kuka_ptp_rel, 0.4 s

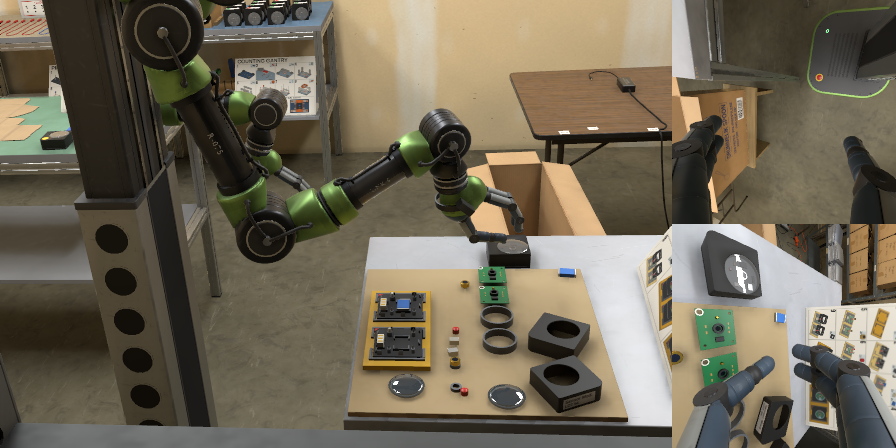R joints -16 12 106 5 -109 9, 611 -61 1069, 72 19 -67, 67 3 74, 19, tips 0 -19 145, 12 17 147, -12 18 147. L joints 0 -57 145 0 -108 0, 137 221 981, 34 0 -94, -94 0 -34, 126, tips 0 75 145, 12 -74 147, -12 -74 147. Torso joints 761. Base. Camera 489 -1397 1762, -13 88 -45, 99 11 -6

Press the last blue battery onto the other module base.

R: PTP_REL {A1 2.24, A2 6.77, A3 -7.61, A4 15.34, A5 -0.12, A6 26.24}
R: GRIP(19.4)
